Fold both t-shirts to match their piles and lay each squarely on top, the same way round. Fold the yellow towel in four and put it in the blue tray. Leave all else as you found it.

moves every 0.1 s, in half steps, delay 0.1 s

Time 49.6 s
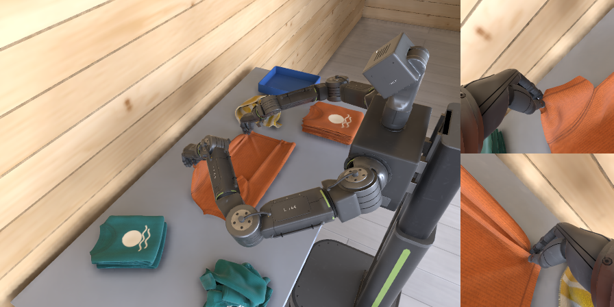C543 R507738541493600504414492550000t513530605i517542605m507543606r489539602l477540592e603691548 L455714471484598513577520439000t512468604i518457606m503459607r490462602l477460592e502686379

R521472488509500516500
R524476486509500516500
R526480485509500516500
R519484489
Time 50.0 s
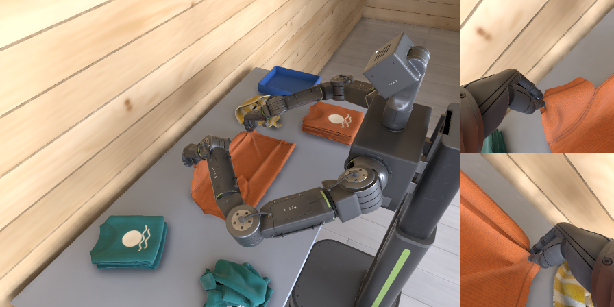C543 R510734540485598509415482550000t513530605i517542605m507543606r489539602l477540592e608691550 L455714471484598513577520439000t512468604i518457606m503459607r490462602l477460592e502686379

R512492493t504534482
hold
Ri498481490
hold
hold
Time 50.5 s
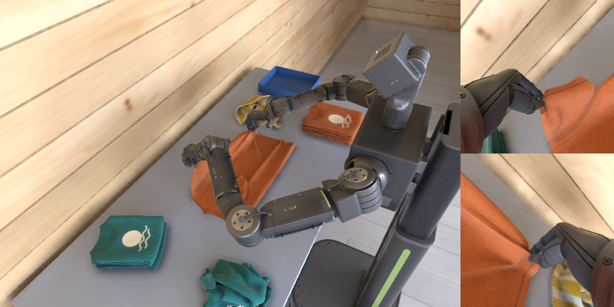C543 R511732539481598511416478549000t513530605i518542605m507544606r489539602l477540592e611691550 L455714471484598513577520439000t512468604i518457606m503459607r490462602l477460592e502686379

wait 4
R509496495505500509500 L519492489501500502500
R516492491508500514500 L535484480503498505500
R521492488510500517500 L550480471504498507500
R521492485509500516500 L556480465504496507500
